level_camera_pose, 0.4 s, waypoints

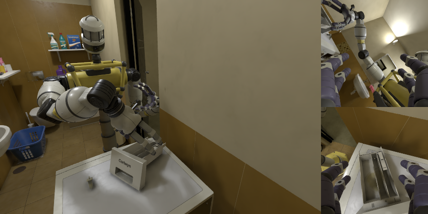R -110 453 673, 35 86 38, 74 0 -68, 183, tips 29 -104 235, 29 104 235, -29 104 235, -29 -104 235. L -189 385 1189, -58 -42 -70, -9 -82 57, 179, tips 29 103 235, 29 -102 235, -29 -102 235, -29 102 235. Camera 588, -1 38 93, 100 2 0
R472613418535586538574500432183t500500500i500500500m500500500r500500500 L453596547442458430491418557179t500500500i500500500m500500500r500500500

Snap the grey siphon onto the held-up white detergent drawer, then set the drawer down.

R473617419535586537574499432171t500507500i500495500m500495500r500505500 L453596547442458430491418556179i500499500m500499500r500501500
